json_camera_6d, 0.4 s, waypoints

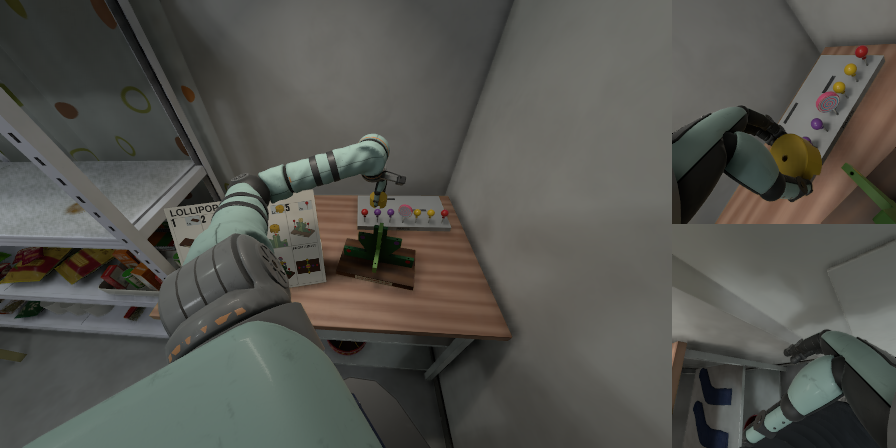R 276 540 261, -10 -46 88, 77 52 37, 81, tips 13 -10 103, 18 89 104, 3 90 105. L 131 -80 687, 3 76 65, -36 62 -70, 45, tips 12 -10 104, 18 -68 105, 3 -68 105. Base. Head 56 42. Camera 638, -5 -72 -70
{"right": {"position": [0.276, 0.540, 0.261], "rotation": [0.629, -0.716, -0.304, 0.771, 0.522, 0.365], "gripper": 0.081, "thumb": [0.013, -0.010, 0.103], "index": [0.018, 0.089, 0.104], "middle": [0.003, 0.090, 0.105]}, "left": {"position": [0.131, -0.080, 0.687], "rotation": [0.931, 0.216, -0.293, -0.363, 0.616, -0.699], "gripper": 0.045, "thumb": [0.012, -0.010, 0.104], "index": [0.018, -0.068, 0.105], "middle": [0.003, -0.068, 0.105]}, "base": [0.000, 0.000, 0.000], "head": [0.976, 0.735]}

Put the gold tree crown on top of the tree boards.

{"right": {"position": [0.276, 0.540, 0.261], "rotation": [0.628, -0.715, -0.305, 0.771, 0.521, 0.365], "gripper": 0.081, "thumb": [0.013, -0.010, 0.103], "index": [0.018, 0.089, 0.104], "middle": [0.003, 0.090, 0.105]}, "left": {"position": [0.127, -0.029, 0.616], "rotation": [0.902, 0.260, -0.346, -0.432, 0.589, -0.683], "gripper": 0.031, "thumb": [0.015, -0.039, 0.097], "index": [0.017, -0.048, 0.101], "middle": [0.004, -0.058, 0.103]}, "base": [0.000, 0.000, 0.000], "head": [0.975, 0.735]}
